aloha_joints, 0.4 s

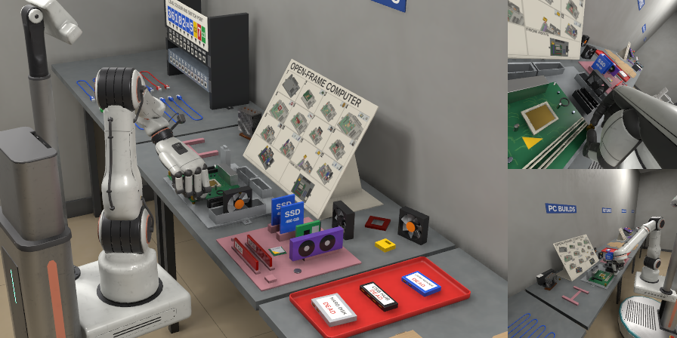R joints -54 2 122 -63 104 107, 361 197 824, 2 -6 -100, 25 -97 6, 0, tips 24 50 155, 26 80 156, 9 63 99, -14 59 88, -31 58 80. Torso joints 326. Base. Camera -633 -1629 1888, 50 76 -42, 83 -55 0
[-0.944, 0.028, 2.125, -1.096, 1.809, 1.875, 0.00, 0.024, 0.050, 0.155, 0.026, 0.080, 0.156, 0.009, 0.063, 0.099, -0.014, 0.059, 0.088, -0.031, 0.058, 0.080, 0.326, 0.000, 0.000, 0.000]

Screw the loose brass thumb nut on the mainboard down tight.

[-0.941, 0.032, 2.121, -1.097, 1.808, 1.873, 0.05, 0.017, 0.047, 0.154, 0.032, 0.084, 0.156, 0.009, 0.063, 0.098, -0.014, 0.059, 0.087, -0.031, 0.058, 0.080, 0.326, 0.000, 0.000, 0.000]
